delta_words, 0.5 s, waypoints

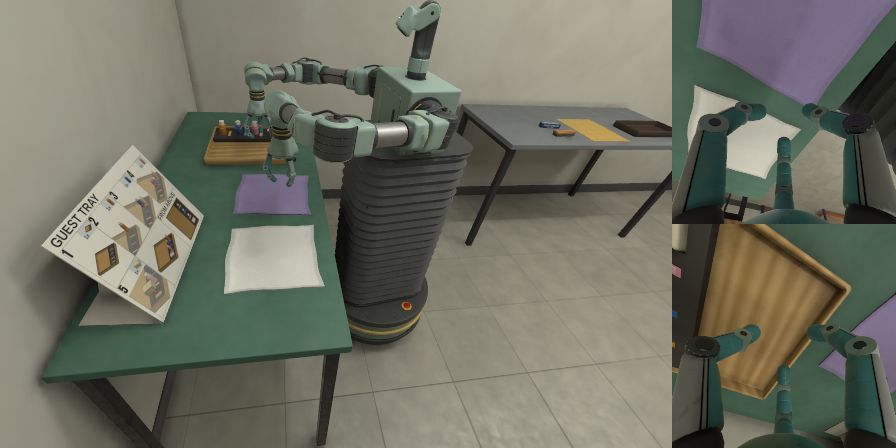R -283 596 1306, 0 100 1, 13 1 -99, 62, tips 0 -39 147, 33 19 147, -34 19 147. L -132 568 915, 0 100 0, 41 0 91, 47, tips 0 32 147, 27 -16 147, -27 -16 147. Base. Camera 715, 5 64 77, 100 -7 0

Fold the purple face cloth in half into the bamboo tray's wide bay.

R left 7 down 4 near 130 ccw 39 open 1t500499500i500500500m500500500 L right 21 down 16 away 51 cw 27t500500500i500500500m500500500 B500500500
